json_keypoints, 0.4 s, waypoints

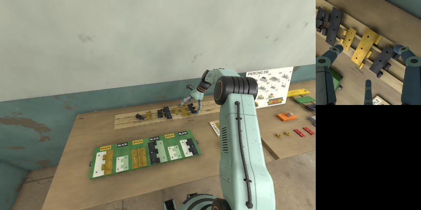R 589 -163 915, 0 32 -95, -1 -95 -32, 131, tips 0 -73 147, 64 37 147, -64 37 147. Base. Head -12 46. Camera 51 193 1538, 68 -14 -72, -20 -98 0
{"arm": {"points": [589.0, -201.0, 1028.8, 589.3, -91.1, 939.2, 587.8, -234.1, 890.9], "thumb": [0.0, -73.3, 146.9], "index": [63.8, 36.9, 146.6], "middle": [-63.7, 36.7, 146.7]}, "base": [0.0, 0.0, 0.000], "head": [-0.201, 0.800]}

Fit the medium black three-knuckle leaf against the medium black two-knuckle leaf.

{"arm": {"points": [593.7, -210.6, 1024.4, 594.2, -100.9, 934.4, 593.5, -244.4, 886.7], "thumb": [0.0, -72.9, 147.6], "index": [64.0, 37.0, 146.7], "middle": [-63.7, 37.0, 146.8]}, "base": [-0.2, 0.1, 0.000], "head": [-0.200, 0.799]}
